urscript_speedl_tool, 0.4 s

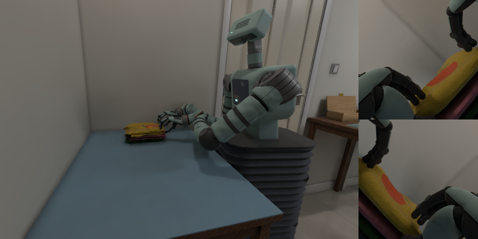R -98 305 1078, -57 79 -21, -74 -61 -28, 27, tips 13 20 104, 18 59 105, 3 59 105. L -74 304 954, -62 78 2, 78 62 3, 27, tips 13 -19 104, 18 -59 105, 3 -59 105. Base. Camera 371, 1 25 97, 100 -4 0

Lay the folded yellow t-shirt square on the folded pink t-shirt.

speedl(in_tool([0.002, -0.021, -0.018, 0.04, 0.00, 0.00]), a=5) # right
rq_move(171) # right
set_thumb([0.000, 0.000, 0.000]) # right
set_index([0.000, 0.000, 0.000]) # right
set_middle([0.000, 0.000, 0.000]) # right
speedl(in_tool([0.009, 0.020, -0.019, -0.03, 0.01, -0.01]), a=5) # left
rq_move(168) # left
set_thumb([0.000, 0.000, 0.000]) # left
set_index([0.000, 0.000, 0.000]) # left
set_middle([0.000, 0.000, 0.000]) # left
set_base([0.000, 0.000, 0.000])
